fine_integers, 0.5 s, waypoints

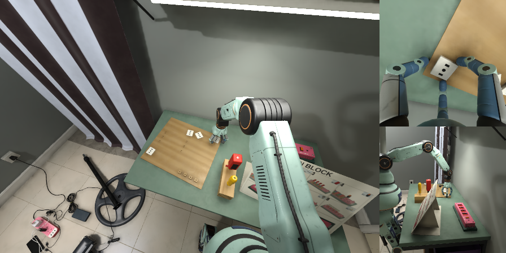R 560 195 24, 1 0 -100, 18 98 1, 64, tips 0 -40 147, 34 20 147, -34 20 147. Base. Camera 40 231 803, 58 17 -79, 29 -96 0
56023,19496,2411,2853,31197,70,6368,0,-4012,14661,3409,1977,14665,-3447,2026,14660,0,0,0

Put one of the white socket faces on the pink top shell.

56019,19498,2421,2851,31192,74,4972,0,-3046,14660,3015,1734,14670,-3050,1783,14665,-2,-21,0
